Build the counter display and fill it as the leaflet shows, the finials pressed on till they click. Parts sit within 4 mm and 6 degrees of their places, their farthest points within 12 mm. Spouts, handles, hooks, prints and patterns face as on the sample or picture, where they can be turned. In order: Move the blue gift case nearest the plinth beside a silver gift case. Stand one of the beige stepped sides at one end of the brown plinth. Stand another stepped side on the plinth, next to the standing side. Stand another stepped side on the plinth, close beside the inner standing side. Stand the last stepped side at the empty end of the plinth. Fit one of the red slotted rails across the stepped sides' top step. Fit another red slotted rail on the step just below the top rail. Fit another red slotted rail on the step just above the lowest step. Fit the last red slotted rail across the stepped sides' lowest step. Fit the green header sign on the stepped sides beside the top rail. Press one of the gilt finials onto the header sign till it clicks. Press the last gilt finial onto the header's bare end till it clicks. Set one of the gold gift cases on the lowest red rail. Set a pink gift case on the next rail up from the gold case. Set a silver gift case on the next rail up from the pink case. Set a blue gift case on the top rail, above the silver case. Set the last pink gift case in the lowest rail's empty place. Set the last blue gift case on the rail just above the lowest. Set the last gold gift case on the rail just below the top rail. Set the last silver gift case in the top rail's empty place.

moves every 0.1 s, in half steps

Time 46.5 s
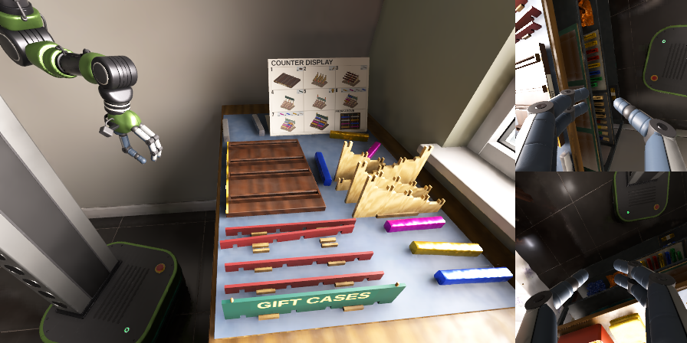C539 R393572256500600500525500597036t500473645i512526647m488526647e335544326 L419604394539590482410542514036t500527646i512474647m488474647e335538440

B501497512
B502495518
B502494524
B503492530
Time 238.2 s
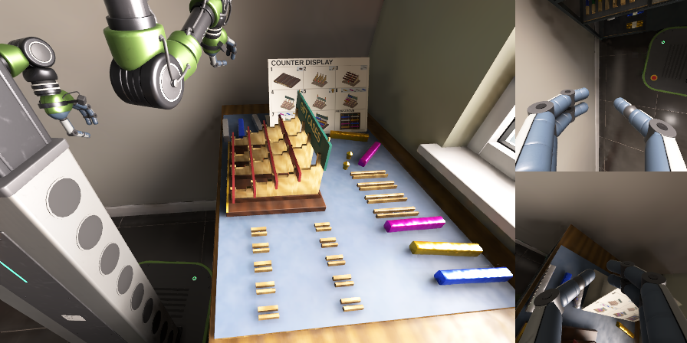C539 R471557482522563575563432539017t500483645i512516646m488516647e447539371 L358598427511590542501542409036t500527646i512474647m488474647e328532337

B521495545
B513496529
B505498513
hold
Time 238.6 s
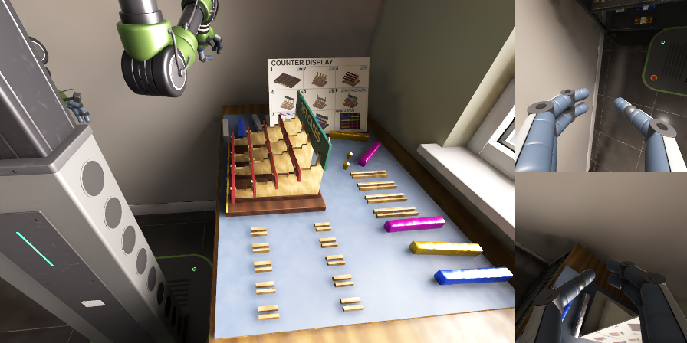C539 R456557498513563577558432546017t500483645i512516646m488516647e446539382 L351598430507590543512542410036t500527646i512474647m488474647e331532336

hold
hold
hold
hold
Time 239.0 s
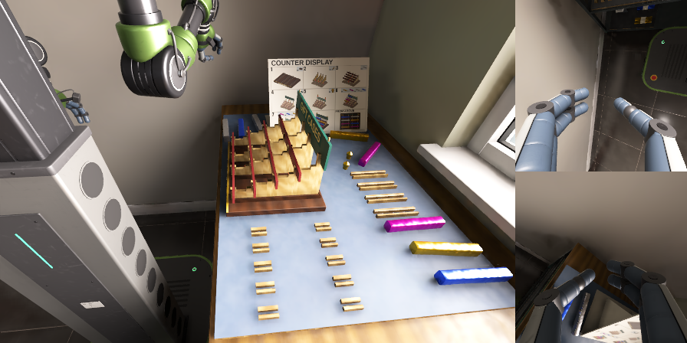C539 R456556496513563577558432546017t500483645i512516646m488516647e446539382 L351598429507590543512542410036t500527646i512474647m488474647e331532336

hold
hold
hold
hold
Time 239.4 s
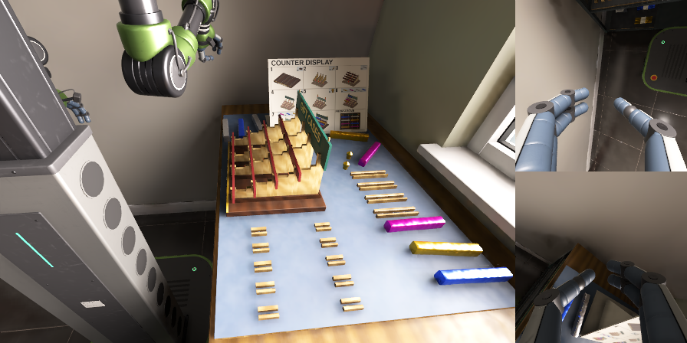C539 R456557497513563577558432546017t500483645i512516646m488516647e447539382 L351598430507590543512542410036t500527646i512474647m488474647e331532337

R507500490498498499500t500496500i500504500m500504500
R516504484498496496500t500491500i500509500m500509500
R533508472494492491500i500508500m500508500
R552512458492490487500
